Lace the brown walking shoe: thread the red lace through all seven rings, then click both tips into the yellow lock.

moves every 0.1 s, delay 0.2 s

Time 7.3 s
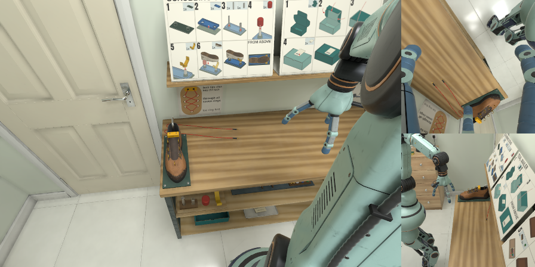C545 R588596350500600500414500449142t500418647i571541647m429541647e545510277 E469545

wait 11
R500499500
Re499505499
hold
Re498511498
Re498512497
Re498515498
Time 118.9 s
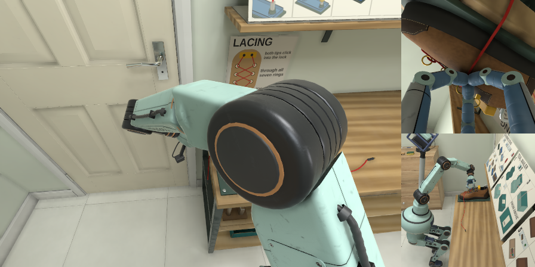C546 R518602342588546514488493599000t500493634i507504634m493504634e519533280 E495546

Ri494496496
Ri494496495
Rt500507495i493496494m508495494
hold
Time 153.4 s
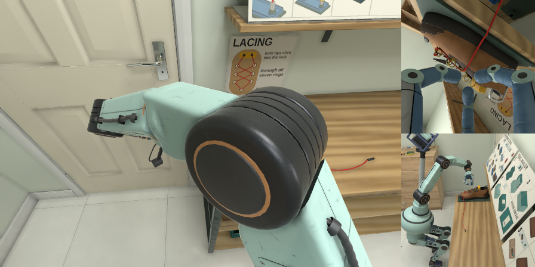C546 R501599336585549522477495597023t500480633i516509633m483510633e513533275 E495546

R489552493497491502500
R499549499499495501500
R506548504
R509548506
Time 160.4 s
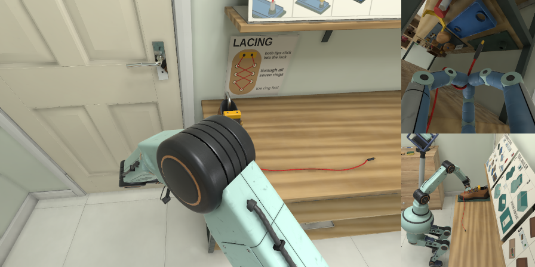C546 R497647339571561534457500590000t500492634i506505634m495504633e504547284 E495546

R496443502494497516500
R503442504494496519500
R508443505494495520500
R511443506494494521500
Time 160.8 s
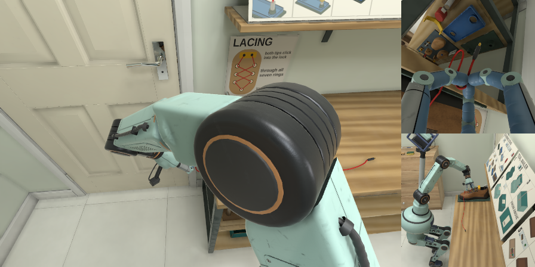C546 R492623339555579529455498589000t500492634i506505634m495504633e518530275 E495546

R512445507494494522500
R513444507495493522500
R516445507495492520500
R523452506495490514500
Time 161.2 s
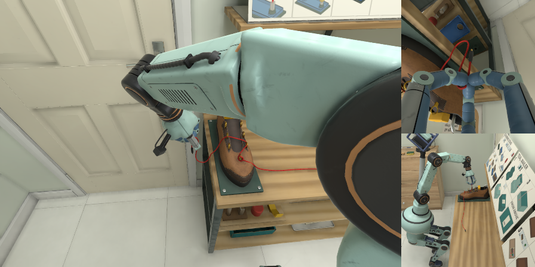C546 R495599342525594525449491585000t500492634i506505635m495504633e537517264 E495546

R532460507497487508500
R539470506499484502500
R543477505499482498500
R546484506500482496500
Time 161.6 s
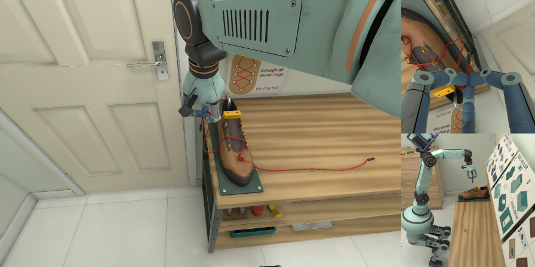C546 R505577345500598520439484578000t500492634i506505635m495504633e548512256 E495546

R548491507501482496500
R548500507501483496500
R547509507501484497500
R547515507501484497500
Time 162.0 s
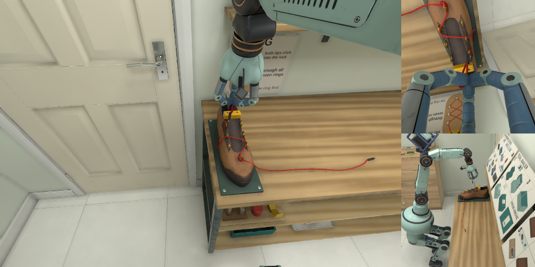C546 R524570347497598520420486559000t500492634i506505635m495504633e551511251 E495546

R547517508501485497500
R546519508501485497500
R544521508500486497500
R545525509500486497500
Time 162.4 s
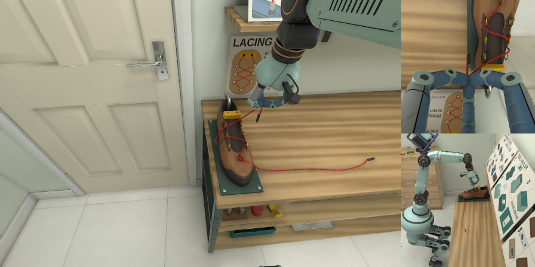C546 R545575351496598520408488538000t500492634i506505635m495504633e552511251 E495546

R546530512500485496500
R546533513499485496500
R545535513498486495500
R545536514499486495500
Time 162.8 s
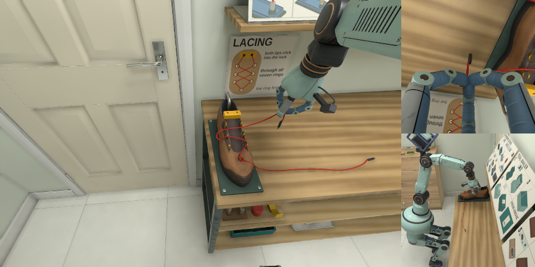C546 R565586355495598519402492517000t500492634i506505634m495504633e554513257 E495546

R541536514499487495500
R526535510499490496500
R507532505499494497500
R493527501
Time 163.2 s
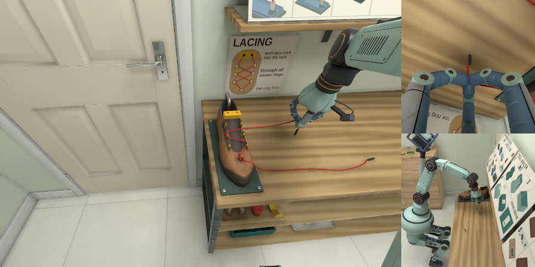C546 R584602361497599516400498496000t500492634i506505634m495504633e560519270 E495546

R484524499
R479520498
R477516498
R481510498
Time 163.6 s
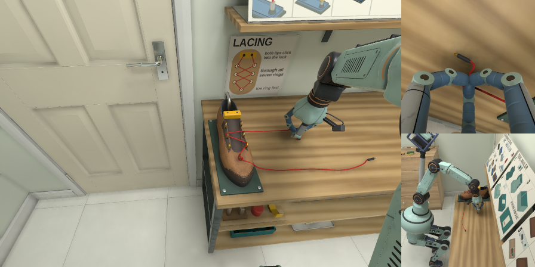C546 R583614362499599515400500490000t500492634i506505635m495504633e560521274 E495546

R487506499
R494503499
hold
hold
